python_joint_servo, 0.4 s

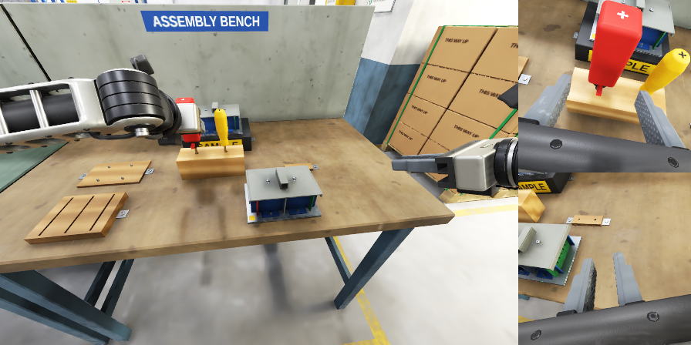R joints 80 93 -73 134 -99 39 17, 435 -262 161, 73 42 -54, 50 -87 0, 21. L joints 96 51 -86 123 -136 87 82, 523 200 177, 81 14 -57, 17 -99 0, 72. Torso joints 339. Base. Camera 126 4 373, 78 4 -63, 5 -100 0
right.servo_j([1.398, 1.630, -1.271, 2.332, -1.725, 0.682, 0.299])
right.gripper.move(0.021)
left.servo_j([1.683, 0.885, -1.498, 2.154, -2.380, 1.524, 1.425])
left.gripper.move(0.072)
torso.move(0.339)
base.move(0.000, 0.000, 0.000)

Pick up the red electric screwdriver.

right.servo_j([1.398, 1.628, -1.271, 2.331, -1.725, 0.683, 0.300])
left.servo_j([1.671, 0.879, -1.503, 2.130, -2.394, 1.509, 1.420])
